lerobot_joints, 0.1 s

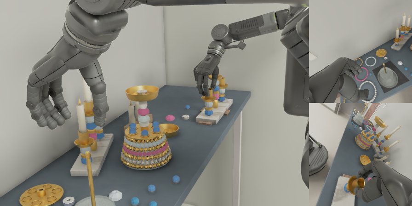R joints 52 82 -66 89 122 -62 -77, 381 -428 115, 0 -1 -100, 35 94 -1, 21, tips 14 28 124, 24 65 125, 5 64 125, -10 40 61, -21 40 55. L joints 48 116 -43 119 113 -50 13, 327 433 337, 0 -20 -98, -100 0 0, 47, tips 15 -16 124, 21 -78 126, 4 -78 125, -12 -78 122, -27 -80 109. Torso joints 363. Base. Camera 13 841 518, 40 -86 -32, -91 -41 -5
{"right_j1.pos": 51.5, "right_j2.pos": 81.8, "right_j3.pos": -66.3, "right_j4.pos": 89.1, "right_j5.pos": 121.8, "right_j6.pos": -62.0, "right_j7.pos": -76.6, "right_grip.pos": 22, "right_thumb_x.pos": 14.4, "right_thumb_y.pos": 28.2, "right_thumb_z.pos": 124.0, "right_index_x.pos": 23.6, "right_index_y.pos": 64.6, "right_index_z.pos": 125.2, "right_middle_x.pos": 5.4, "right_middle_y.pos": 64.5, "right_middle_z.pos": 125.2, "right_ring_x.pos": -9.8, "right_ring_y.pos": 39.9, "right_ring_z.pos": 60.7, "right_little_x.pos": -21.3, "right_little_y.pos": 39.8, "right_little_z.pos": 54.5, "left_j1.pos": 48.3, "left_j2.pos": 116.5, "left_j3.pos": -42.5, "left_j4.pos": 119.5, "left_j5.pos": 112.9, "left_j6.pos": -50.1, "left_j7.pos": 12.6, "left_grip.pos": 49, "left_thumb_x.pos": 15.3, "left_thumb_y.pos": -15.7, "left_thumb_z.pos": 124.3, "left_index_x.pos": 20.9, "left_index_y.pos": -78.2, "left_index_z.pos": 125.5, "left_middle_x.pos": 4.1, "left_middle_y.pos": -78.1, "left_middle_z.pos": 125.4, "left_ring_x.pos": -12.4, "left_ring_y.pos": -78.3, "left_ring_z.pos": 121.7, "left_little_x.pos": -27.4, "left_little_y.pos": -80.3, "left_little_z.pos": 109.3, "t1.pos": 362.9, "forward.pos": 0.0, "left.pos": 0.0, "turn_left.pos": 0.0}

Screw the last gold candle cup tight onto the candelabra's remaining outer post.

{"right_j1.pos": 48.1, "right_j2.pos": 88.5, "right_j3.pos": -67.7, "right_j4.pos": 99.5, "right_j5.pos": 115.6, "right_j6.pos": -43.3, "right_j7.pos": -51.9, "right_grip.pos": 7, "right_thumb_x.pos": 17.3, "right_thumb_y.pos": 47.9, "right_thumb_z.pos": 117.6, "right_index_x.pos": 22.0, "right_index_y.pos": 55.6, "right_index_z.pos": 122.7, "right_middle_x.pos": 5.5, "right_middle_y.pos": 55.6, "right_middle_z.pos": 121.3, "right_ring_x.pos": -9.8, "right_ring_y.pos": 40.4, "right_ring_z.pos": 58.0, "right_little_x.pos": -21.1, "right_little_y.pos": 40.3, "right_little_z.pos": 52.9, "left_j1.pos": 48.3, "left_j2.pos": 116.5, "left_j3.pos": -42.5, "left_j4.pos": 119.5, "left_j5.pos": 112.9, "left_j6.pos": -50.1, "left_j7.pos": 12.6, "left_grip.pos": 50, "left_thumb_x.pos": 15.4, "left_thumb_y.pos": -15.5, "left_thumb_z.pos": 124.3, "left_index_x.pos": 20.9, "left_index_y.pos": -78.4, "left_index_z.pos": 125.6, "left_middle_x.pos": 4.1, "left_middle_y.pos": -78.2, "left_middle_z.pos": 125.3, "left_ring_x.pos": -12.4, "left_ring_y.pos": -78.1, "left_ring_z.pos": 121.7, "left_little_x.pos": -27.4, "left_little_y.pos": -80.1, "left_little_z.pos": 109.3, "t1.pos": 362.9, "forward.pos": 0.0, "left.pos": 0.1, "turn_left.pos": 0.0}
